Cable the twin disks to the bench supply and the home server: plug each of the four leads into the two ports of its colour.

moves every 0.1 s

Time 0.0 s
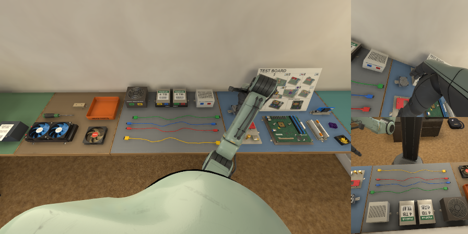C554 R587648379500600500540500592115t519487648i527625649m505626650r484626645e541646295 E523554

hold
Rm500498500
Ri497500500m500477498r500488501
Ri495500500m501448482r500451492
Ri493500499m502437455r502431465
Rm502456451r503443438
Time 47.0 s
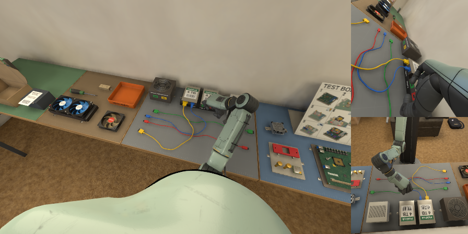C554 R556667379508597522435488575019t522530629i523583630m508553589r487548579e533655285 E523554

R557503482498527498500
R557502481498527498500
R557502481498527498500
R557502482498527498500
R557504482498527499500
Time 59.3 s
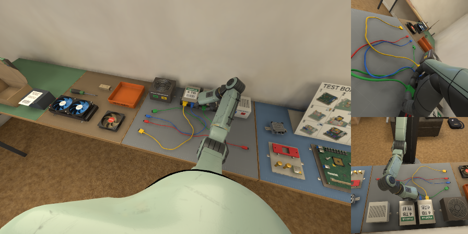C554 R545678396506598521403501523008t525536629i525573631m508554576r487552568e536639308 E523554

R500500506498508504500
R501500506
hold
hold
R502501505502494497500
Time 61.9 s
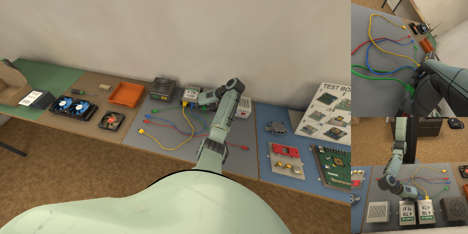C554 R546679397507596526401503517008t526536629i525573631m508554575r487552568e536640307 E523554

hold
R500500506497505503500
R500499506494509505500
R500499506496506504500
hold
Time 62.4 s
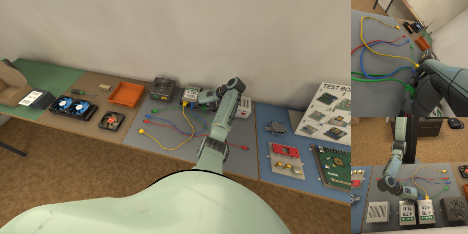C554 R546678397504598520403499524008t526536629i525573631m508554575r487552568e536639308 E523554

hold
R501501505501496497500
R502501506502492495500
R502501506502494497500
hold
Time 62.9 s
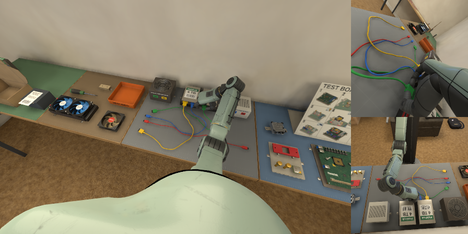C554 R546678397507597523401503517008t527536629i525573631m508554575r487552568e536638309 E523554

R501501506500499500500
hold
hold
R500501506501505502500
R500501507501508504500
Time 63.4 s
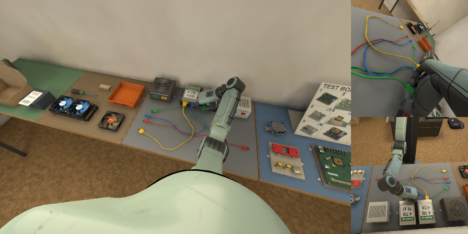C554 R546678397505597523402501521008t527536629i525573631m508554575r487552568e536639308 E523554

R501501507501506503500
hold
hold
R502502507502495497500
R502502507503491495500
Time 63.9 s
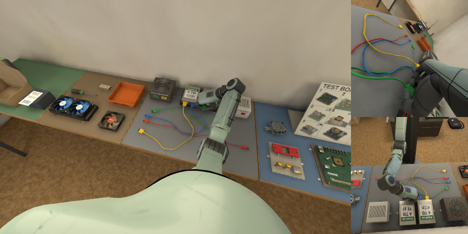C554 R546678397506597525402501519008t527536629i525573631m508554575r487552568e536640307 E523554

R502502507502494497500
R501502507501498499500
hold
hold
R501500508497505503500
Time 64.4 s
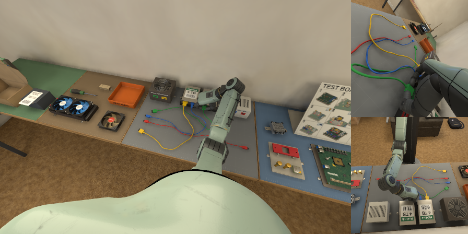C554 R546678397507596526401502517008t527536629i525573631m508554575r487552568e536640308 E523554

R501500509494508505500
R501500508496506504500
hold
hold
R502502507502495497500
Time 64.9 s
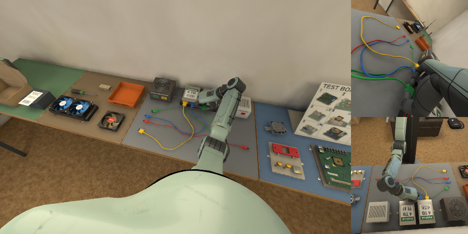C554 R546678397504598521403499523008t527536629i525573631m508554575r487552568e537638309 E523554

R502502507503491495500
R502502507502494497500
hold
hold
R501501508500505502500
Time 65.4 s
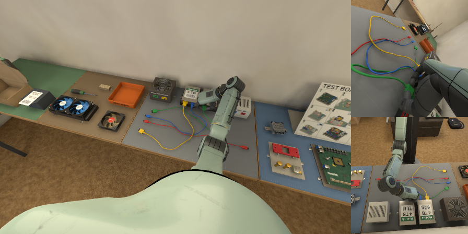C554 R546678398506597524401502516008t527536629i525573631m508554575r487552568e536638309 E523554

R501501508501508504500
R501501508501506503500
hold
hold
R502502508502495497500
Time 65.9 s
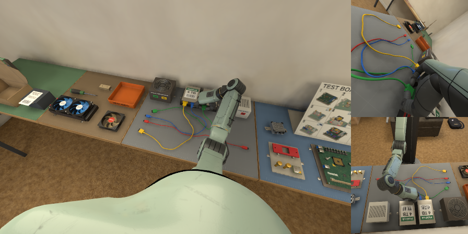C554 R546678398505597524402499522008t527536629i525573631m508554575r487552568e536640307 E523554

R502502507503491495500
R502502508502494497500
hold
hold
hold
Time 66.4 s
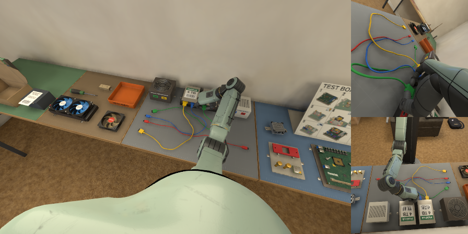C554 R546678398507596527401503515008t527536629i525573631m508554575r487552568e536639308 E523554

R501501504499504502500t499526486i504476485
R500501503498508504500t498523488i503478487
R500501501498507504500t498521489i503480488
R500502500499504503500t498520490i502481489
R499502500500503502500t499519491i501482490
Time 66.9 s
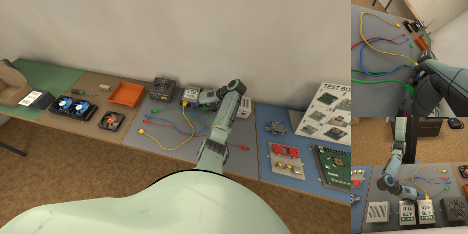C554 R546678397504597525403498525008t526536628i532573631m508554575r487552568e536640306 E523554

R499501499500502502500t499518491i498483490
Rt500517492
Ri503483491
R500501502
Rt501517492
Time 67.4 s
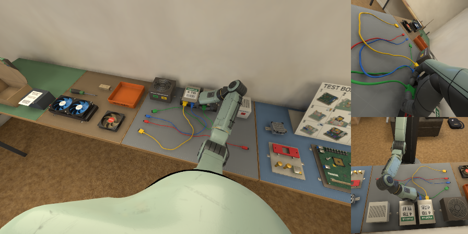C554 R546679397503597525404496526008t524536628i527573631m508554575r487552568e536641305 E523554

Rt501516493
Ri500484491
R498501499
R498501498
R499500498t502515494i502486492
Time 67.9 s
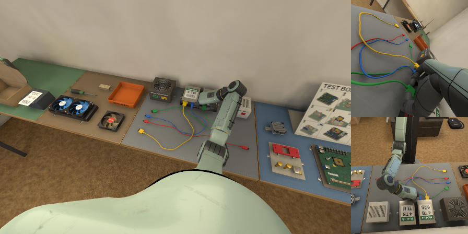C554 R546679396503597525404496526008t523536629i524574631m508554575r487552568e536641304 E523554

Rt503512495i502488494r500500499
Rt503514494i502487493
Rt502516493i502485492
Rt503519491i503483490
R500500501500499499500t504524488i505478486r500500501
R501500503500498499500
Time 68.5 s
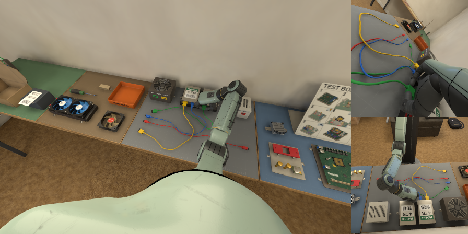C554 R546679397504597525403497526008t524536629i524574631m508554575r487552567e536641305 E523554

R501500505500497499500t504525487i505476485
R501500506500497498500
R501500506500498498500
R502501505500499499500
R502501503
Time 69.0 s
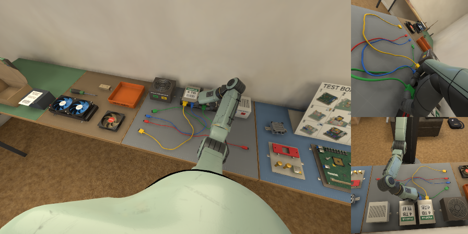C554 R546678398505597524402500521008t527536629i524573631m508554575r487552568e536639308 E523554

R501501502501502501500
R501501500501503502500
R501501500500503502500
R501501500
hold
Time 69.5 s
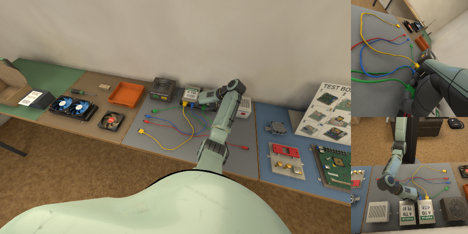C554 R546678397504597525403498524008t527536629i524573631m508554575r487552568e536640306 E523554

hold
Rt500515494i503486493
Rt500501500i500498500
Rt500499500i500501500
hold
Rt501499500
Rt500498500i499500500
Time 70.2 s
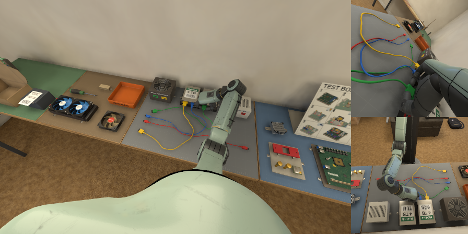C554 R546679397504597525403498524011t527535629i524575631m508554575r487552568e536640306 E523554

Rt500494501i499504499
Rt498492501i499509499m500499506r500498505
Rt497495499i499507499m500499507r500499506
Rt497500499i500503500m500500507r500499506
Rt498503499m500500507r500499506
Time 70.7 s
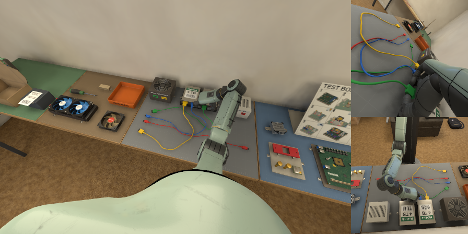C554 R546679397504597525403498525021t524528629i523583630m508553583r487550574e536640306 E523554

Ri500499500m500500506r500498505
Rt499502500m500500505r500499504
R500499500r500499502
R500495498
R500487494500501500500
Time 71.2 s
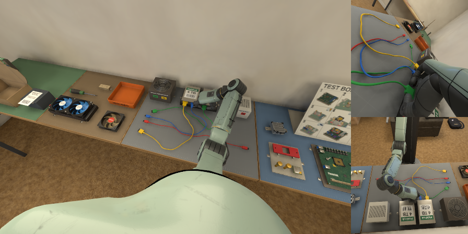C554 R546677396504597525403498525018t522531629i523582630m508553589r487548579e536640305 E523554

R504482486500505500500
R510481475500511501500
R516482466500516501500
R523486462499521501500
R528491461499526501500
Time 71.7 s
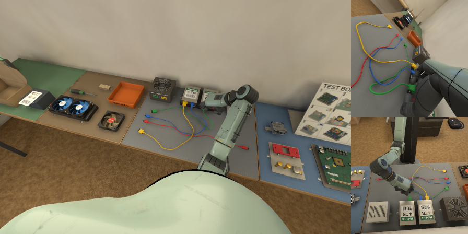C554 R554668380510597523414497551018t522531629i523582630m508553589r487548579e536649294 E523554

R531497463499528501500
R533501466499527501500
R533502467499527500500
R533502467499527500500
R532502468499527500500
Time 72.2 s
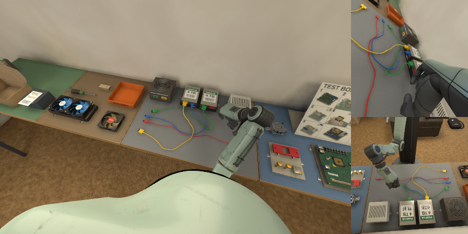C554 R572668361518597515451496587018t522531629i523582630m508553589r487548579e533658276 E523554

R532503468499527501500
R533503468500527501500
R533503467500528500500
R531506467499527500500
R530510468499526500500
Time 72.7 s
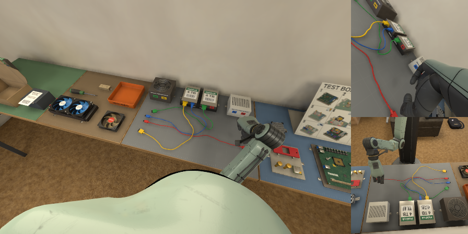C554 R589670342521598504501495600018t522531629i523582630m508553589r487548579e529663265 E523554

R527521472500524500500
R521531476500520499500
R514529483499514499500
R508520489499509499500
R504510495
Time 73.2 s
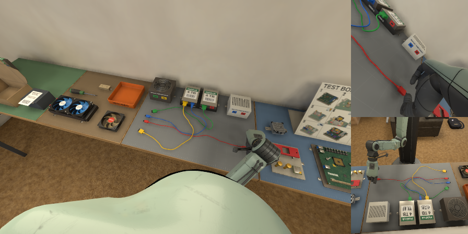C554 R598682332521598498529495595018t522531629i523582630m508553589r487548579e521666256 E523554

R501504499
hold
R500500500500500500500
R499500500t500501500i500498500
R494504502i500499500
R489508504500501500500t500506498i501494498m500500499r500500499
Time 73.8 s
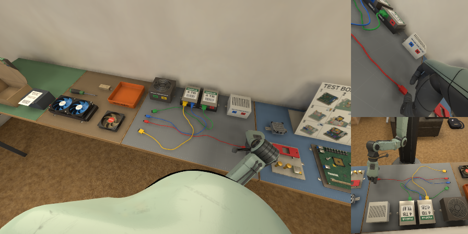C554 R597683332521598498529495595016t522532629i523581630m508553589r487548579e520666256 E523554

R490510503t500501500i500499500m500499500r500500501
R494511501t500501500i500498500r500500501
R498510500t500508498i501492497m500500498r500501498
R500508500t500499501i500500501m500501500r500501500
Rt500498501m500500501r500500501
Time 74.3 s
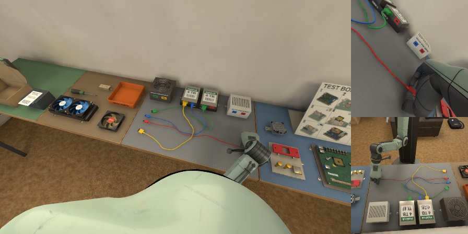C554 R594688333521598498530495595006t522538627i524574629m508552588r487549579e517667254 E523554

hold
Rt500497502i499504502
Rt500497502
Rt500499501i500500501
Rt500503501i500496501
hold
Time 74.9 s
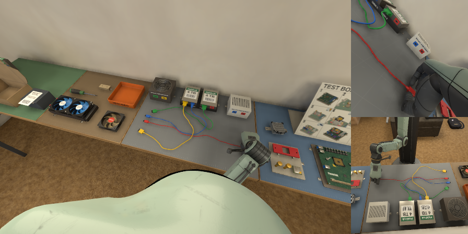C554 R595688333521598498530495595008t522537629i524576630m508552590r487548580e517667254 E523554

Rt500504500i501495500
Ri501495500
Ri501495500
Rt500502500
Rt500500499i500498499r500500499
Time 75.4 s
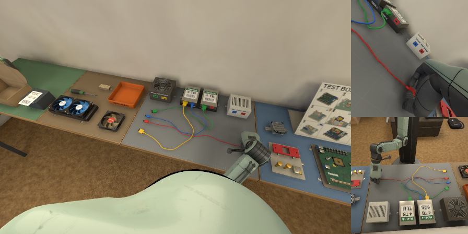C554 R595688333521598499530495595003t522540628i524571630m508552590r487548580e517667254 E523554

Rt501506497i501493497m500500497r500500497
Rt501512494i502488494m500499496r500500496
Rt502513494i503488494m500500496r500500496
R499495499t502514494i503486494m500500496r500500496
R499487500t502514494m500500496r500500497
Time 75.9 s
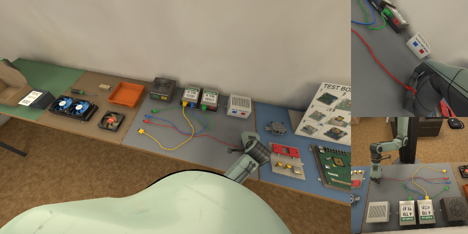C554 R594687333521598498530495595001t523541628i527569630m508552584r487549574e517667254 E523554

R496477505500496500500t501513495i500487494m500500496r500500497
R491469510500491500500t501509496i499491495m500500496r500501497
R485462516500485500500t501507497i499493496m500500496r500501497
R479460522501479500500t502509496i501491495m500500496r500501497
R477470525501475500500t502510495i501490494m500501497r500501497
